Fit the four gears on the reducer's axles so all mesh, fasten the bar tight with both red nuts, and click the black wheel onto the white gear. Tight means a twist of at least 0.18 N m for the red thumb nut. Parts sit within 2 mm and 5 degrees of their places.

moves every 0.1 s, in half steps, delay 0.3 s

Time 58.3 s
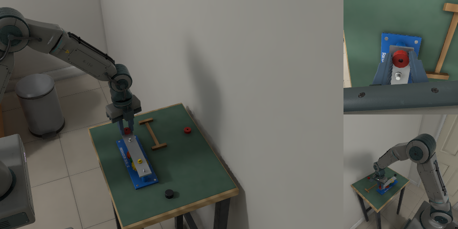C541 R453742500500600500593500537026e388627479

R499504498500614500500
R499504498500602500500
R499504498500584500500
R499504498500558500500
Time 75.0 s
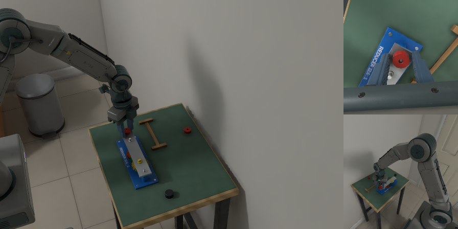C541 R453743499500600500537500593036e392626473

R499500498499382498500
R499500498499384498500
R500500500498384501500
R500500500498384501500
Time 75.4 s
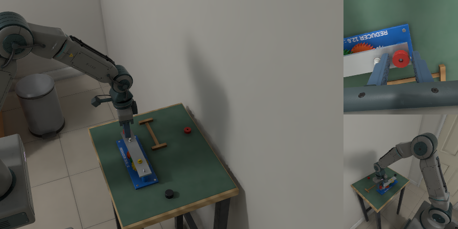C541 R453743499500600501465500594036e394626469

R500500500500384500500
R500500500500384500500
R500500500499382498500
R500502500499382498500
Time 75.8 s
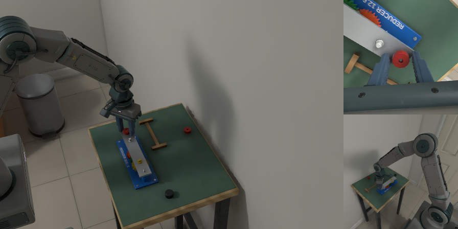C541 R453743499500600500404500527036e398626462

R500500500500384500500
R502500499500384500500
R502500499500384500500e521512462
R499500498500386500500
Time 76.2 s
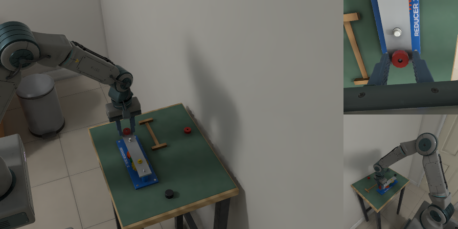C541 R453743499500600500415500447036e401627456

R500500500500398500500
R500500500500416500500
R500500500500444500500
R500500500500470500500
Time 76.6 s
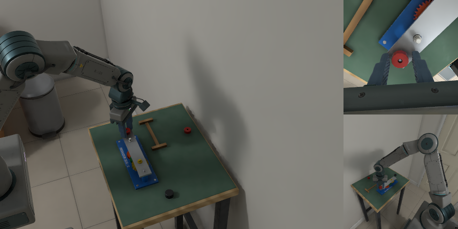C541 R453742499500600500471500404036e404629450

R498500501500488500500
R498500501500496500500
hold
R500500500500500500465
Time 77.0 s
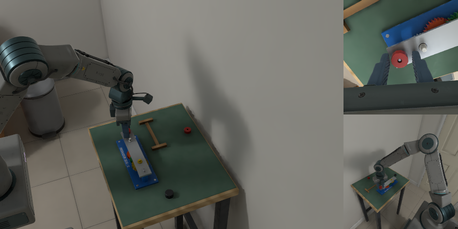C541 R453743499500600500507500400036e407631446

hold
R500500500
hold
hold
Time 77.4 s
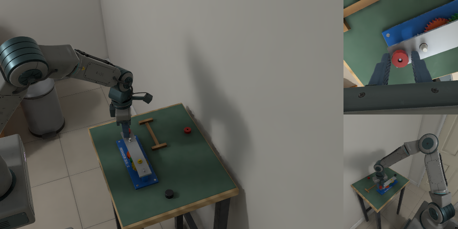C541 R453743500500600500508500400026e407631446

hold
R500500497500546500500
R500500497500594500500
R499500498500616500500
R499500498500618500500
R499500498500618500500
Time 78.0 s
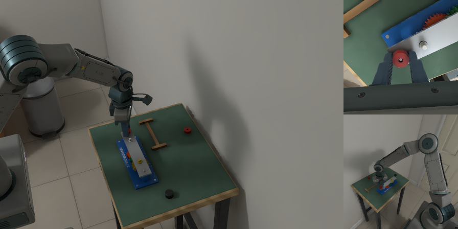C541 R453743500500600500487500401026e406630447

R499500498500618500500
R499500498500618500500
R499500498500620500500
R499500498500620500500
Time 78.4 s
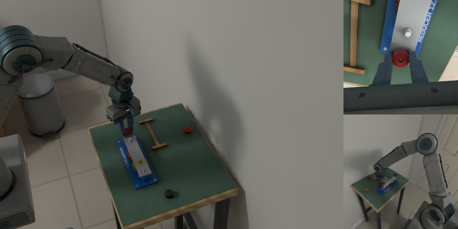C541 R453743500500600500412500452026e401628456

R499500498502618499500
R499500498502618499500
R499500498500618500500
R499500498501618502500
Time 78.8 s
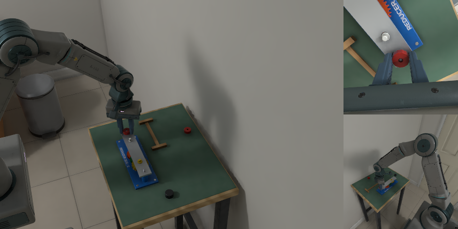C541 R453743500500600500403500523026e398627461

R499502498501618502500
R499502498501618502500
R499502498501618502500
R499502498501618502500
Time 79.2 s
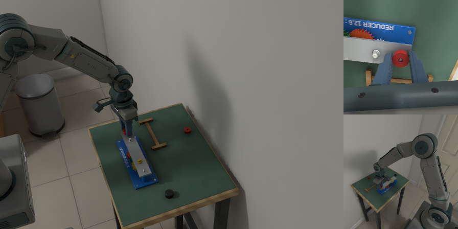C541 R453743500500600500462500592026e394626468

R497502500503618500500
R497502500503616500500
R497502500503616500500
R497502500500618500500
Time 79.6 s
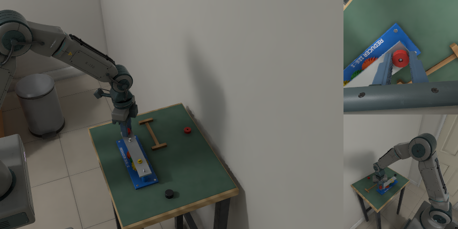C541 R453743499500600500543500590026e392626474

R497502500500618500500
R497502500500618500500
R497502500500618500500
R497502500500618500500
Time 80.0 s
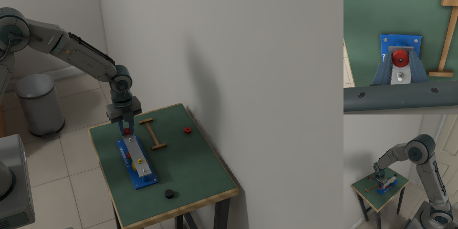C541 R453743499500600500592500538026e389627478

R498502501500614500500
R500502500500600500500
R500502500502584499500
R500502500502558499500
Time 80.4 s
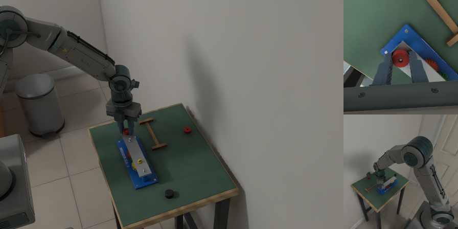C541 R453743499500600499585500448026e386628486

R500502500500532500510
R500502500501514502500
hold
hold
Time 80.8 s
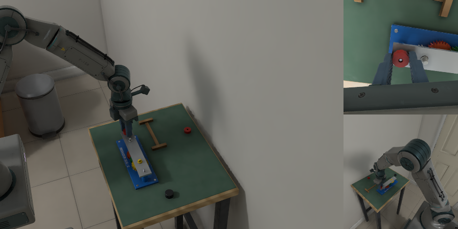C541 R453743499500600500556500417026e384629490

R498500501500492500500
R498500501499454498500
R499500498499412498500
R500498497500388500500
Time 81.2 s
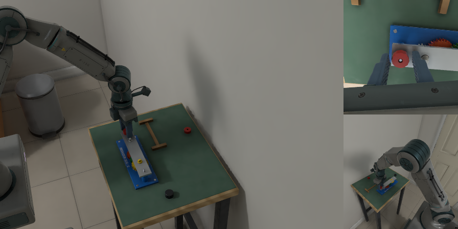C541 R453743500500600500554500416036e384630490

R502498499500384500500
R501498502500386500500
R500500500500386500500
R500500500500384500500
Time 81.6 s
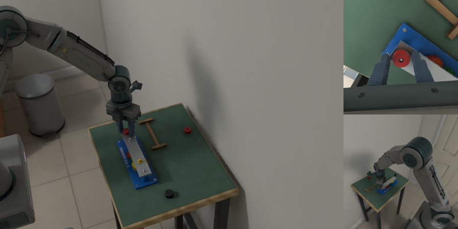C541 R453743499500600500596500472036e387628484

R500500500500384500500
R500500500500386500500
R500500500500386500500
R502500499500386500500
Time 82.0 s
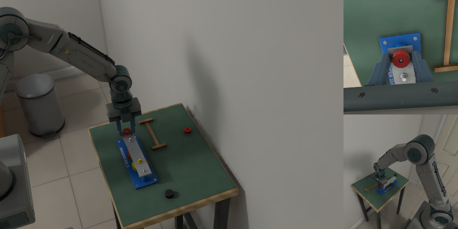C541 R453743499500600500591500542036e389627479

R499500498500386500500
R500500500500386500500
R500500500499384498500
R500500500499384498500
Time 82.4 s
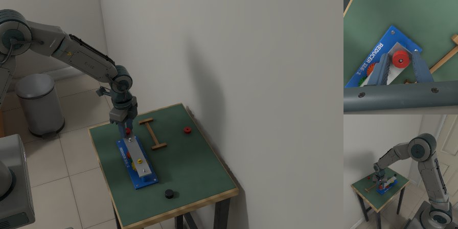C541 R453743499500600500521500598036e393626472

R499498498500386500500
R500498500500386500500
R502500499500386500500
R500502500500386500500
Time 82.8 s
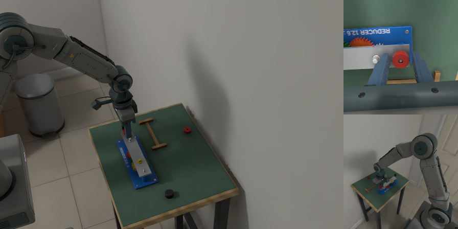C541 R453743499500600500442500582036e395626466

R500500500499386498500
R500500500499384498500
R500500500498384501500
R500500500498386501500
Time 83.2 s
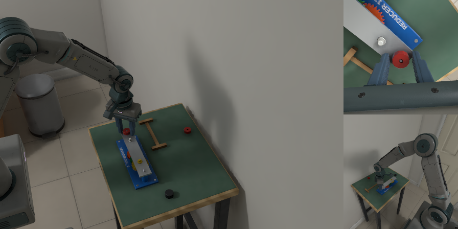C541 R453743499500600500401500514036e398626461

R500500500500388500500
R499500498500400500500
R500500497500418500500e516508471
R500500500500444500500
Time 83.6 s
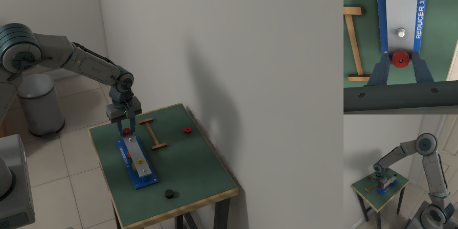C541 R453743500500600500423500437036e402628455

R500500500502468499500
R500500500500486500500
R500500500
hold
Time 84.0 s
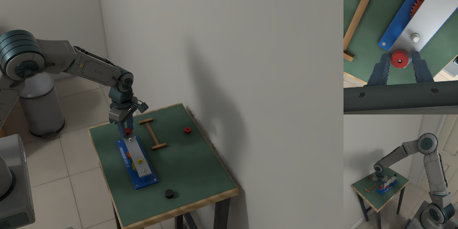C541 R453743499500600500457500410036e404629451

R500500500500502500464
hold
hold
hold
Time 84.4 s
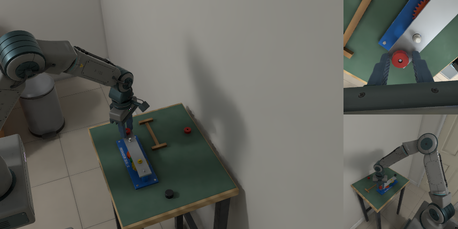C541 R453743500500600500459500409026e404629451

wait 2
R499500498500544500500
R499500498500590500500
R499500498500614500500
R499500498500616500500
R499500498500616500500
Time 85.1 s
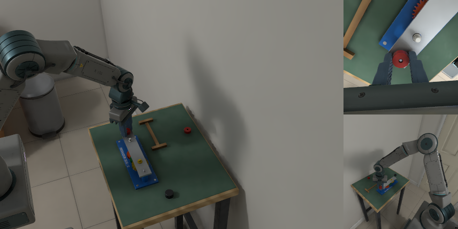C541 R453743500500600500441500419026e403628453

R499500498500614500500
R499500498500614500500
R499500498500616500500
R499500498500616500500
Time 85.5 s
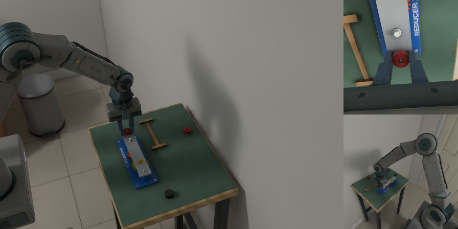C541 R453743500500600500401500488026e399627459

R499500498500614500500
R499500498500614500500
R499500498500614500500
R499500498500616500500
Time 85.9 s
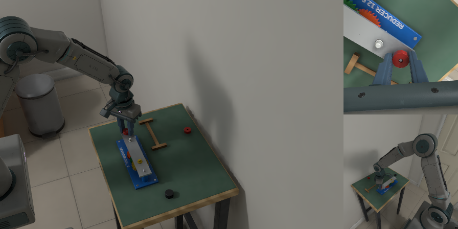C541 R453743500500600500423500564026e396626465

R499500498500616500500
R499500498500614500500
R499500498500614500500
R499502498502614499500
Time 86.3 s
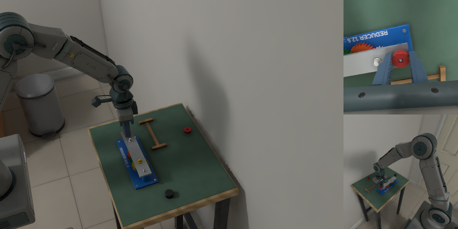C541 R453743500500600500484500599026e394626469

R499502498502614499500
R499502498503614500500
R499502498501614502500
R499502498500614500500
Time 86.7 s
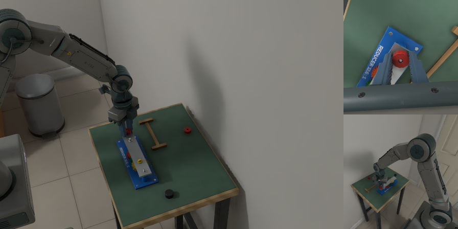C541 R453743500500600500569500572026e390626477

R499502498500612500500
R499502498500600500500
R499502498500586500500
R499502498500570500500
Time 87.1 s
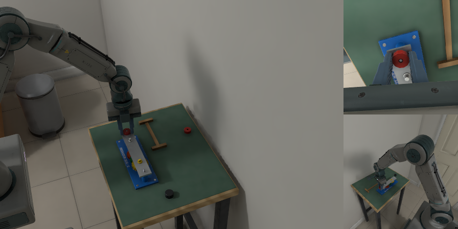C541 R453743500500600500600500499026e387627482

R499502498500558500500
R499502498500548500500
R499502498500542500500
R497502500500536500500
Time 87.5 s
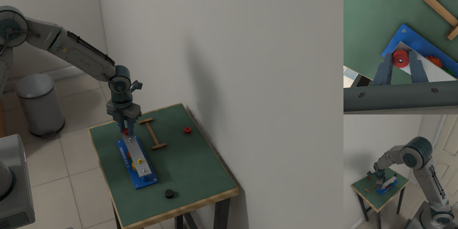C541 R453743499500600500583500444026e385629487

R499502498498528501500
R500502500498516501500
hold
hold
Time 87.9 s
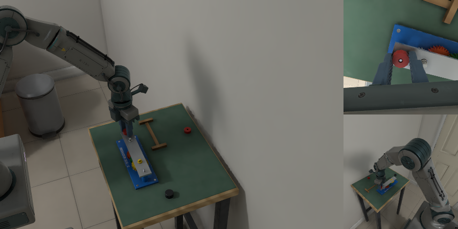C541 R453743499501600500565500424026e384629489

R500502500500502500510
R500502500500502500508
hold
hold
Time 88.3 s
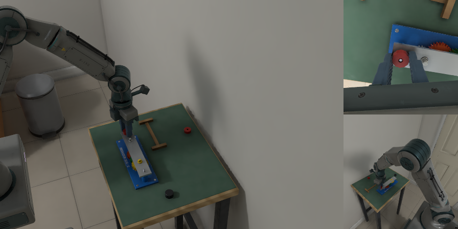C541 R453743499500600500561500421026e384630489

R500496500
R500488500
R503478500500496500500
R518476504500478500500
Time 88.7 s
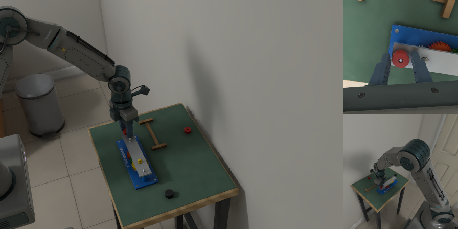C541 R453743499500600500561500420034e384630489

R537482510500456500503
R561490515500434500500
R574494520500418500505
R581496522500412500500
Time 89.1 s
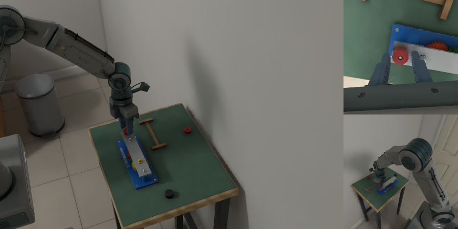C541 R454740500500600500565500424034e384629488

R581500522500410500500
R583504521502410499500
R583506521502410499504
R581510519500410500500
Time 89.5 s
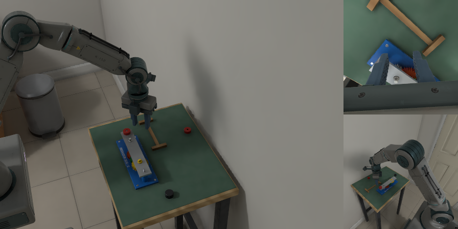C541 R470738504500600500597500476039e398636487

R580512520500410500500
R580516520502412499500
R579522519502412499500
R573532518500412497500
